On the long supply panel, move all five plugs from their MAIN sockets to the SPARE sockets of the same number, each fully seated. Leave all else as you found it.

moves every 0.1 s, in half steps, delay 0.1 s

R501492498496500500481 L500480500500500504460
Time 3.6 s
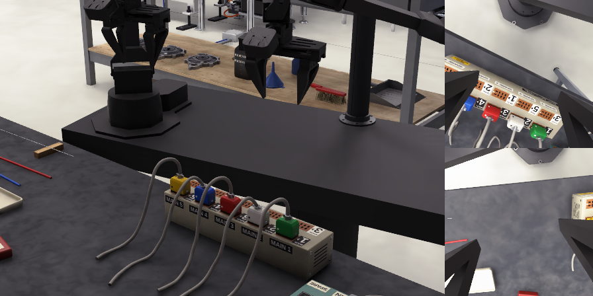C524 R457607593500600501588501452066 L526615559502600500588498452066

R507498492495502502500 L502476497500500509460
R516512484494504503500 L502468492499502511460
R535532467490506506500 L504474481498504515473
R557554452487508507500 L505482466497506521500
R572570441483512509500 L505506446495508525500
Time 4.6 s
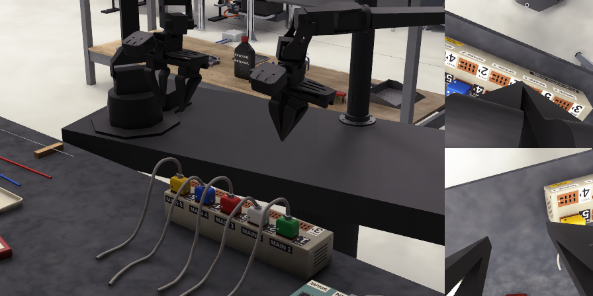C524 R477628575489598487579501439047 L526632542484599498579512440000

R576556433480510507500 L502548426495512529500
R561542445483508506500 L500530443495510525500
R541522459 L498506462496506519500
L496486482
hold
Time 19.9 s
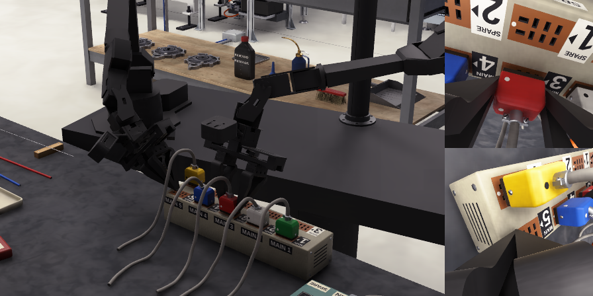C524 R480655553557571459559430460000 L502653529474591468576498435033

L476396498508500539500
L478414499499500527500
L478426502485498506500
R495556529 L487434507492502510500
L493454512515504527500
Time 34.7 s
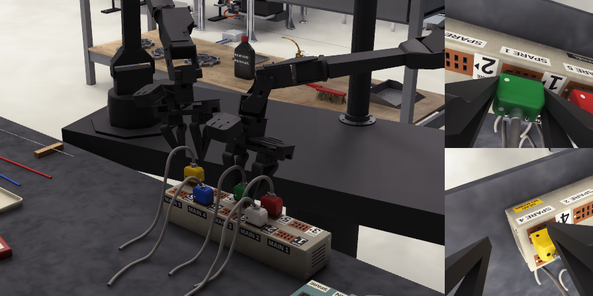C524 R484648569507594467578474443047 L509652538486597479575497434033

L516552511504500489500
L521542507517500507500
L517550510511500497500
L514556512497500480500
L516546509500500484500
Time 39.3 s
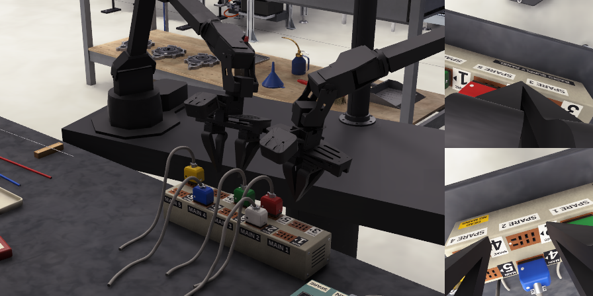C524 R500648551484596479580500440047 L531649524487599508572515433000

R457492437 L472508457
R473492458 L476504482506500506500
L482496495
hold
hold
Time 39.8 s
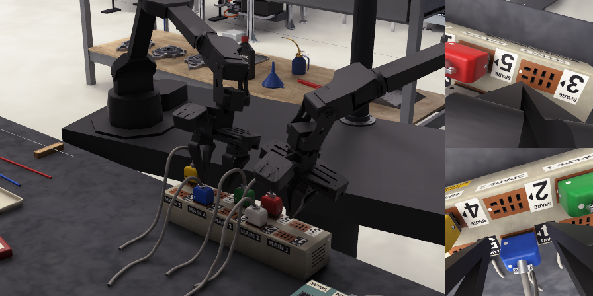C524 R494649544481596481579503438047 L528652519486598514573519434000

R494488485 L492492493498500503500
R486494481496498500500 L492498493
R480500475496500500500 L495506493499500502500
R477502471 L498512495499500502500
R480502470 L506522497501500498500
R486498472 L513532501501500494500
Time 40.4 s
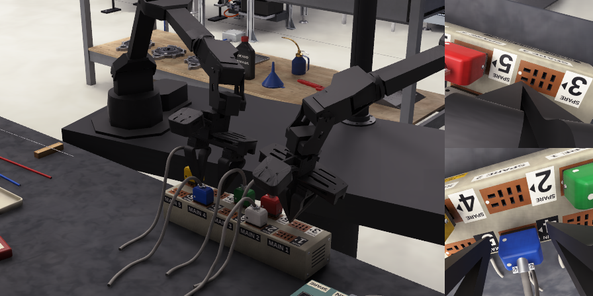C524 R491651542480596481579504439047 L528654519487598514573519434000

R492494477 L518538501501500489500
L522548501502502488500
R501486487 L524550502
hold
R502484488495500497460
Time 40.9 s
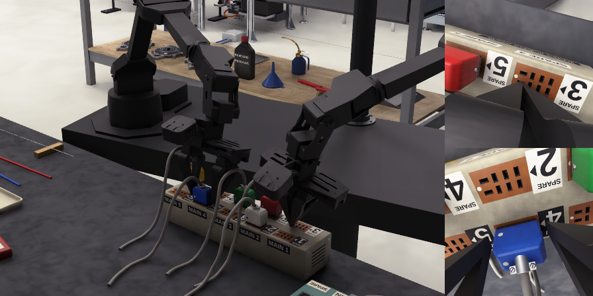C524 R490653540480596481579504439047 L528656519487598514573519434000

R502482488495500497460
R501482489495500497460
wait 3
R501456487484498489500
R501434482476498482500
R503434479486498497500
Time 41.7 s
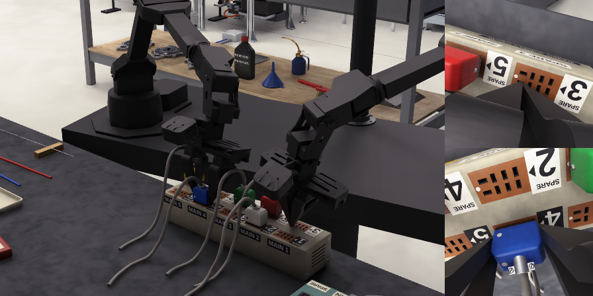C524 R490653540482596480579502439033 L528656519487598514573519434000

R505434475498500512500
R505426475488500500500
R505420475473500483500
R504426477480500491500 L524552502502500485500
R505432478493500508500
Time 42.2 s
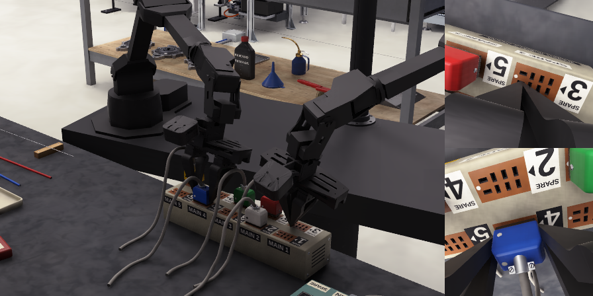C524 R490653540482596481579503439033 L528656519487598514573519434000

R508426477483500497500
R507424479470498481500
R505430478478498490500
R505434478495500509500
R507426479485500498500
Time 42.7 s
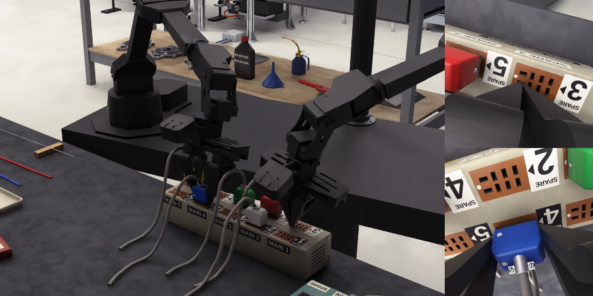C524 R490652540482596481579502439033 L528656519487598514573519434000

R508428482469500478500
R503456486483500490500
R498460492507502516500
R495460504514502517500
R499464513504500500500
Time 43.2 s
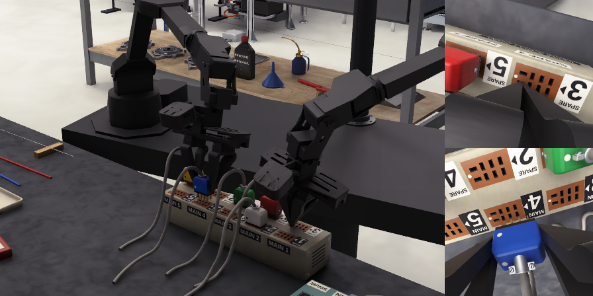C524 R489646538479595479579504438033 L528656519487598514573519434000

R503462511492500489500
hold
R497454498489502491500
hold
hold
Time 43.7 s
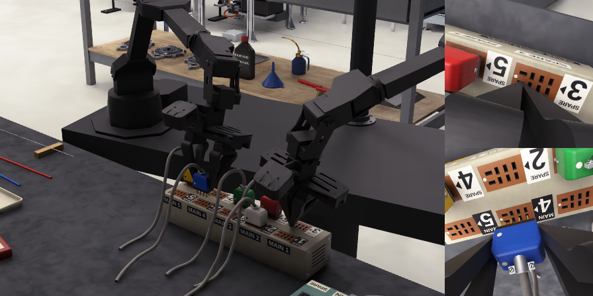C524 R490646540480596482579505439033 L528656519487598514573519434000

R506448510490500494500 L511504504500502496500
R510434526489500491500 L501460507496502503500
R519412552485498489500 L500436525484500507500
R525396578483498486500 L498420545474498510540
R521390599482498483500 L491416566462500515540
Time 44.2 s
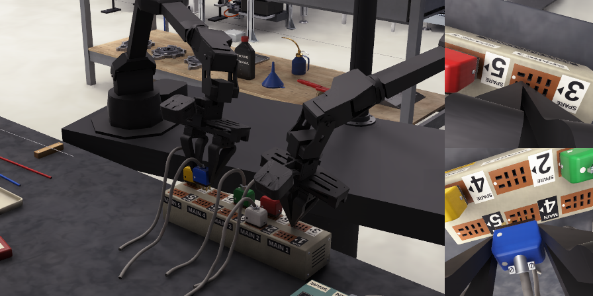C524 R490642545482596480578502438033 L530654520489599511574516435000

R505396606480498482500 L486430579455502514534
R469420604481498480500 L480454573456502510500
R430448596483498481500 L465466579462506506500
R400468581483498481500 L456476574472510505500
R379480561482500483500 L450482569
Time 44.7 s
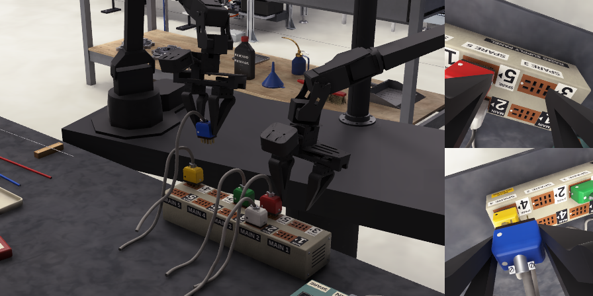C524 R487630566493596472579488440033 L530648525488598482578498438045

R373482530482502483500 L450486566
R382484503484502484500
R402490487489502487500
R426494481494502490500
R459492487495502493500
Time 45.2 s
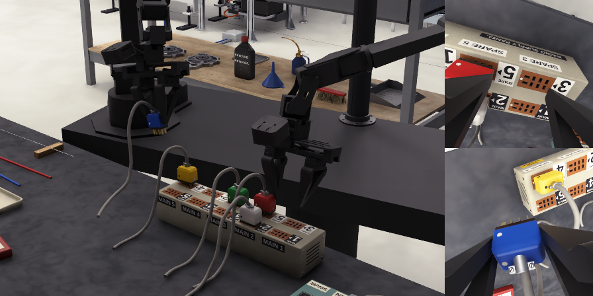C524 R464631570501594465578478442033 L527648526488597477578495437045

R482490492
R496490495
hold
hold
hold
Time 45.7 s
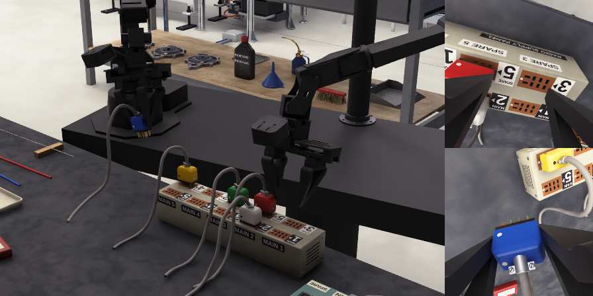C524 R461631569503594465577476441033 L527648526488597477578495437045

hold
hold
hold
hold
hold
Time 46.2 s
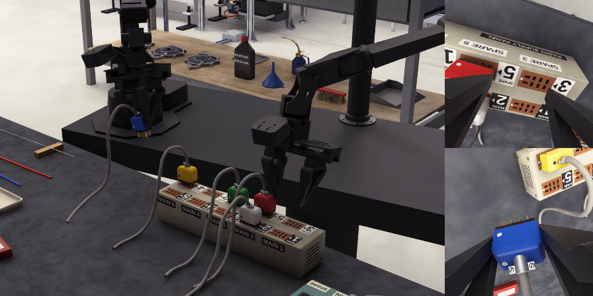C524 R461631569503594465577476441033 L527648526488597477577495437045

L470488559
hold
hold
hold
hold
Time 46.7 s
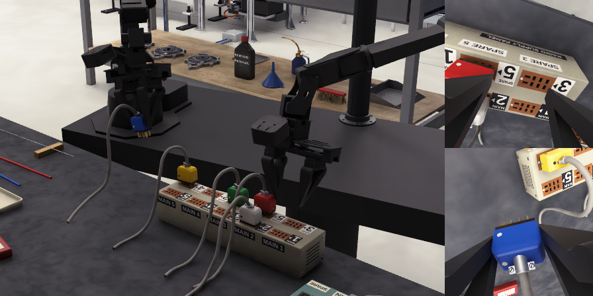C524 R461631569503594465577476441033 L527648526488597477577494437045

hold
hold
hold
hold
L486474529500506509500
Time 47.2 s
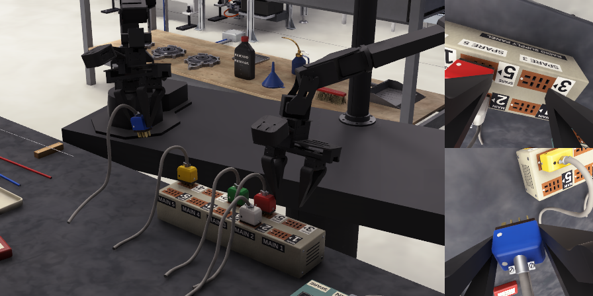C524 R461631569503594465577476441033 L527648526488597477577494437045

L503464506499502511500
L513458514
L517456530501504510500
L504462546502504508500
L485472556502504508500
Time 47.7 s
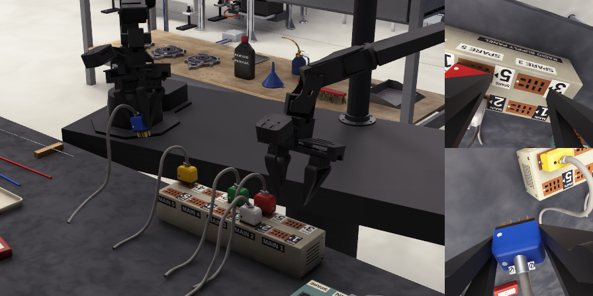C524 R461631569503594465577476441033 L530647528487597477577495436047

L463480557
L449482547
L444492522500502504500
L454500497
L468498487
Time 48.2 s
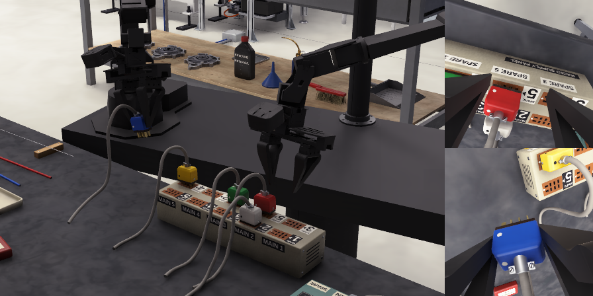C524 R461631569503594465577476441033 L523647536485597479576497435047

hold
L488486489500498504500
hold
hold
L489488491
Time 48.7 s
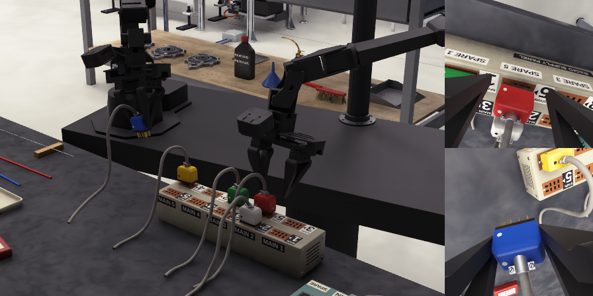C524 R461631569503594465577476441033 L521648535486597479576497435047

L485492485
L480498478
L477500471
L475498470
L474496472
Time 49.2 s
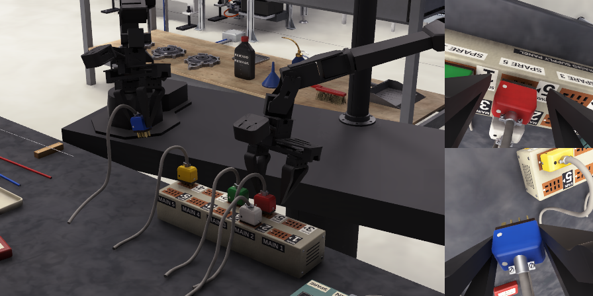C524 R461631569503594465577476441033 L519651532486597479576496435047

L479492479
hold
hold
hold
L489482496500500504460
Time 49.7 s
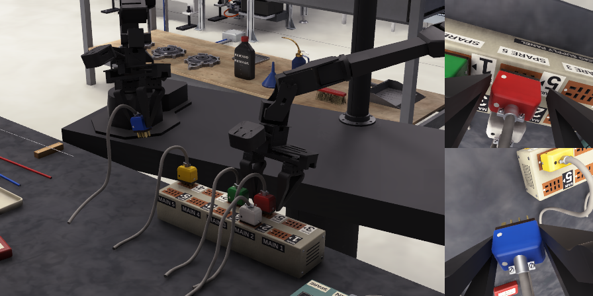C524 R461631569503594465577476441033 L518652530486597479576497435047

L489482496500500504460
L491484495500500504467
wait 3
L487470499490498492500
L482456499487498486500
L482444499506498510500
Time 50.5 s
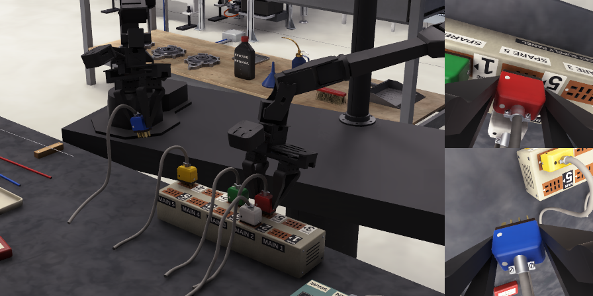C524 R461631569503594465577476441033 L518652530490597478576493435033

L482438495525500541500
L483446497510500526500
L481454501485498498500
L483448502492498507500
L486452501513500530500
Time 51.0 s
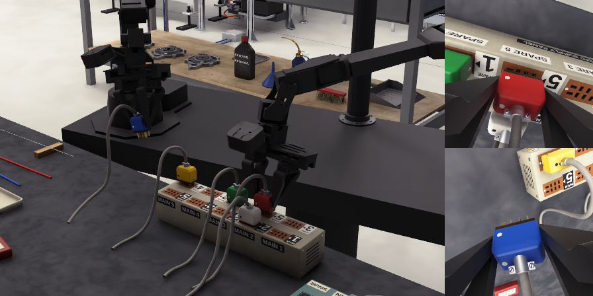C524 R460631569503594465577476441033 L517649530489597480577495436033

L491472495505500516500
L493466487482496488500
L497458494480496487500
L496460507496502507500
L493460505506502522500
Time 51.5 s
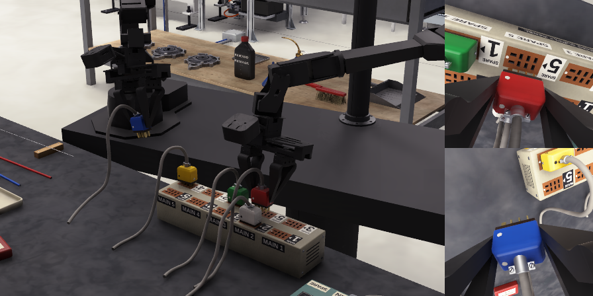C524 R460631569503594465577476441033 L517648530492597477577492437033

L495456493508500523500
hold
hold
hold
L490434497
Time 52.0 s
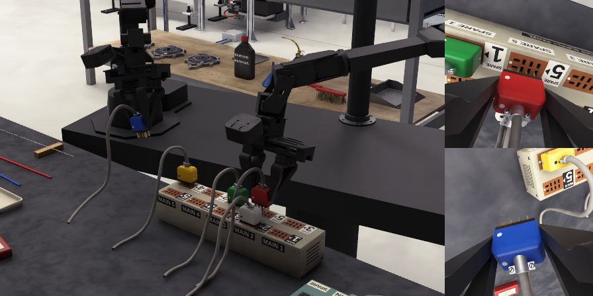C524 R460631569503594465577476441033 L516648530486597481577499436033

L487408495498500512500
L489380491
L496372486
L524404474499500511500
L551452462498500508500
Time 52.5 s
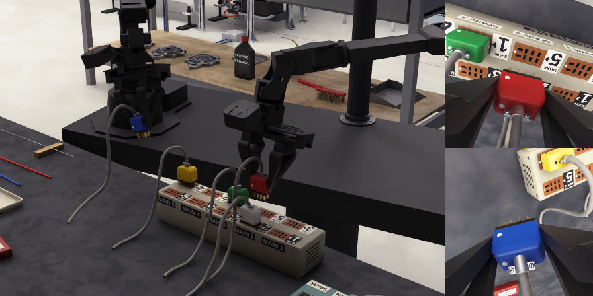C524 R460631569503594465577476441033 L516639529486597481577499436033

L567494453499500506500
L567518453
L551514462499500506500
L532506475
L517512486498500503500
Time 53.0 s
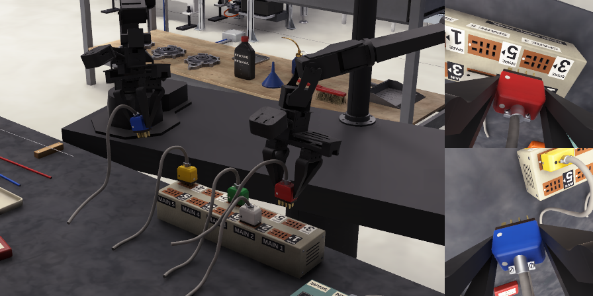C524 R460631569503594465577476441033 L528645521487597482576498435033

L506520494499500502500
L500514496
hold
L498502495499498502500
hold
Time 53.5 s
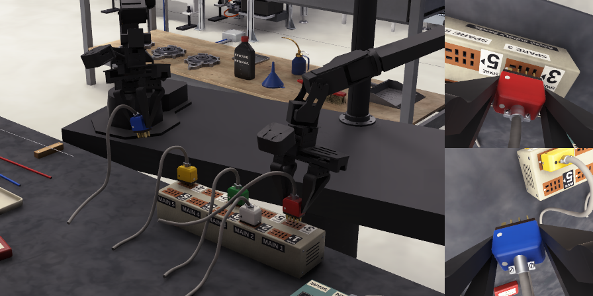C524 R460631569503594465577476441033 L529649521487597482576498435033

hold
L499494493
L500496491497496501500
L499498490
L499500490
L498502492
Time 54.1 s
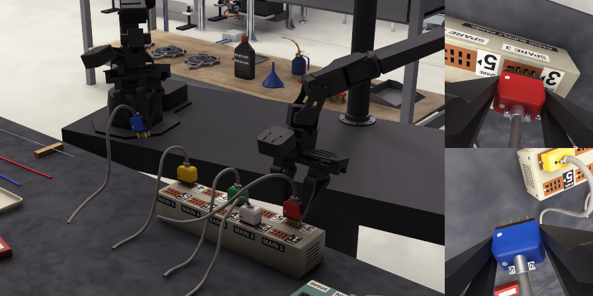C524 R460631569503594465577476441033 L529650520488597481577497436033

L497504494499498502500
hold
hold
hold
L507524499502498497500
L513546505502498492500
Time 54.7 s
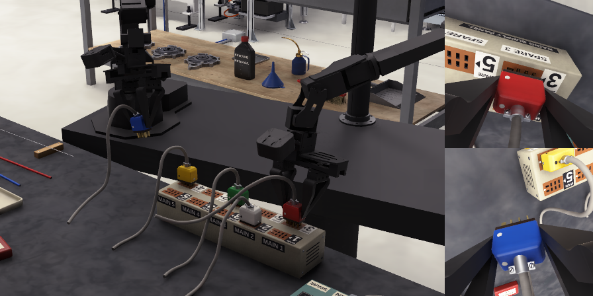C524 R460631569503594465577476441033 L529651520488597481577497436033

L513552510498498483500
L514550512494500478500
L519542511505498491500
L522538510518498508500
L519542511513498498500
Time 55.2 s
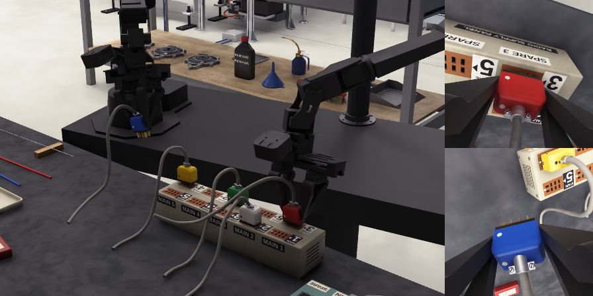C524 R460631569503594465577476441033 L529652520488597480576496435033

L516546513499498481500
L517540510502498485500
L521534507512498500500
L518538508508498493500
L515542511497498480500
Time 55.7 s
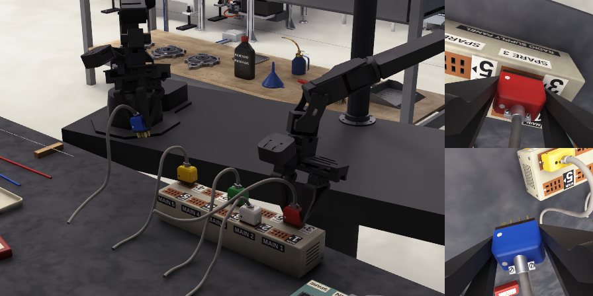C524 R460631569503594465577476441033 L529653520485597482576500435033

L517536510500498484500
L519528506510498499500
L517534510508498493500
L515538511499498481500
L517532510501498487500
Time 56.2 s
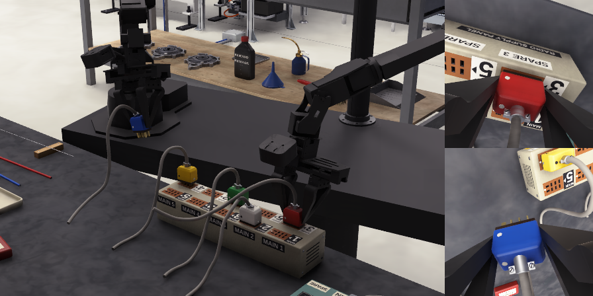C524 R460631569503594465577476441033 L529653520487597481576498435033

L519526506508498498500
L518532508506498494500
L515536511499498481500
L514524508497498485500
L511506504501498494500
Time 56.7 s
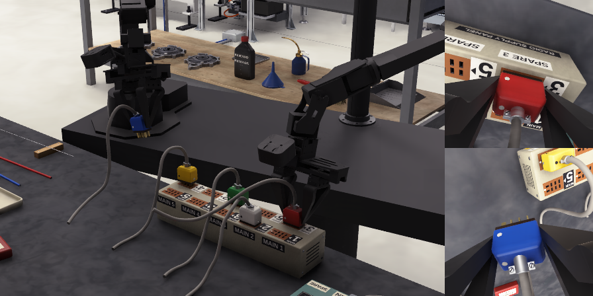C524 R460631569503594465577476441033 L529654520489597480576495436033

L503486502503500506500
L493468501503500511500
L491464500501500510500
hold
hold
L494480499499500506500
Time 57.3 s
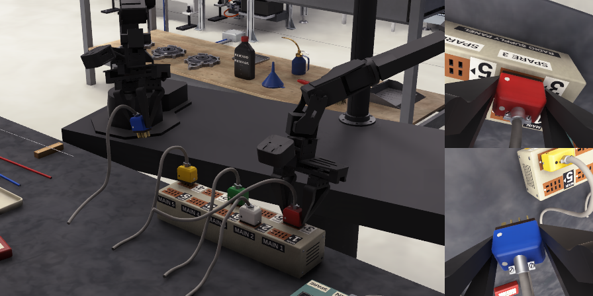C524 R460631569503594465577476441033 L529654520488597481576497435033

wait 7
L494480499499500506514
hold
hold
hold
L497476501
L502458513495500509500
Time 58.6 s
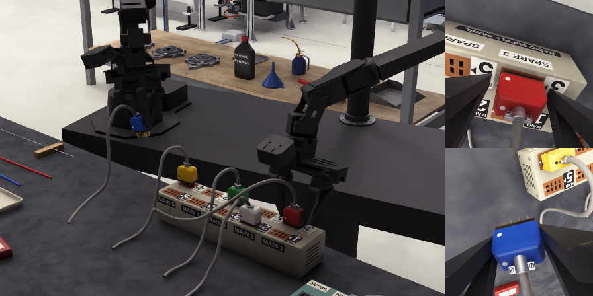C524 R460631569503594465577476441033 L529654520487597481576497435047

L509438525492502514500
L513414542488502518500
L505408553483504523500
L480428557475502525500
L449452554468504528500
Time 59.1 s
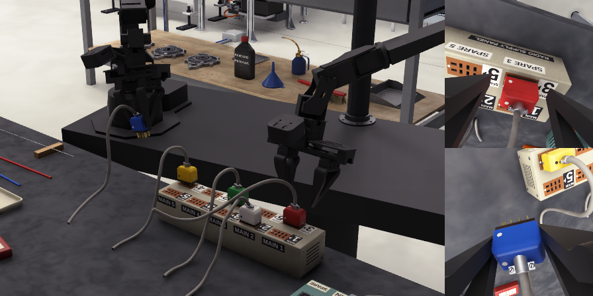C524 R460631569503594465577476441033 L531646527481595474577497436047

L427468544464504532500
L421478527463506534500
L425502490463504530500
L433512460467504527500
L441512449477502521500
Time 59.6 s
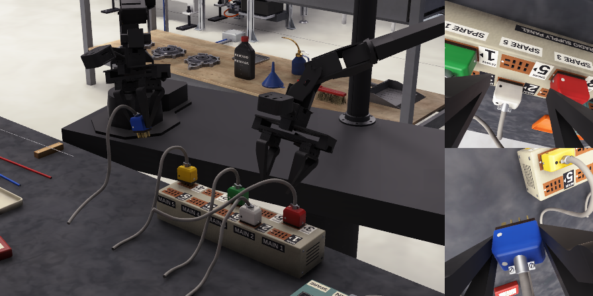C524 R460631569503594465577476441033 L519646531464581453577497436047

L450504454
L466494467
L476484482
hold
hold
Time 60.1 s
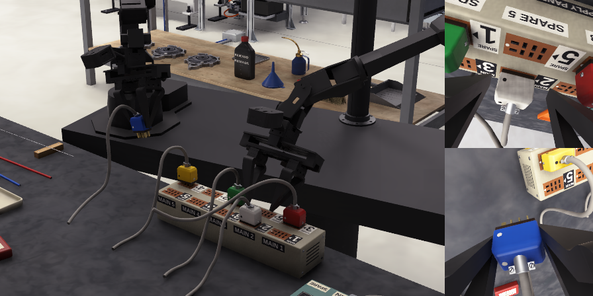C524 R460631569503594465577476441033 L514649526461577449577497436047

L482486492497502505500
L476490486
L472494480
L471494475499502506500
L472494473
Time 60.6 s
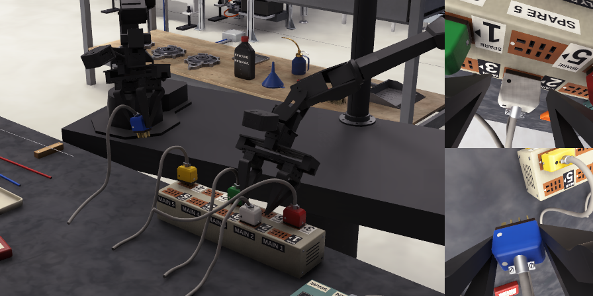C524 R460631569503594465577476441033 L512651524461577449576496436047

L473494474
L478490481
hold
hold
hold
